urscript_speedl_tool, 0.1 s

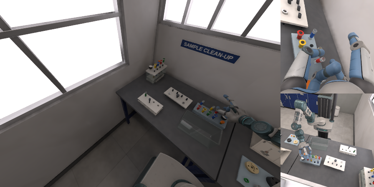R 612 600 373, 6 56 83, 100 0 -8, 30, tips 0 -24 158, 94 0 158, 0 24 158, 24 0 98. Base. Camera 733, 0 76 65, 100 0 0

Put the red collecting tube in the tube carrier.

speedl(in_tool([0.000, 0.000, 0.000, 0.00, 0.00, 0.00]), a=5)
rq_move(208)
set_thumb([0.000, 0.000, 0.000])
set_index([0.000, 0.000, 0.000])
set_middle([0.000, 0.000, 0.000])
set_ring([0.000, 0.000, 0.000])
set_base([0.000, 0.000, 0.00])
